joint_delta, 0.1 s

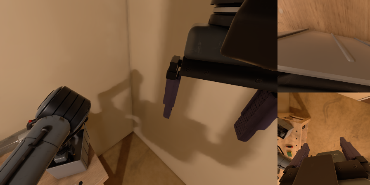R joints 157 3 -138 69 74 108 -68, 392 -8 1443, 0 0 -100, 0 -100 0, 94. L joints 111 3 129 109 45 10 112, 359 500 897, -4 -1 -100, 77 64 -3, 22. Torso joints 747. Base. Camera 241 35 1577, 75 32 -58, 39 -92 0

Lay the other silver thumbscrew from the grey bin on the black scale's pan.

R500500500500500500500500 L501504499500504500496478 B500500500
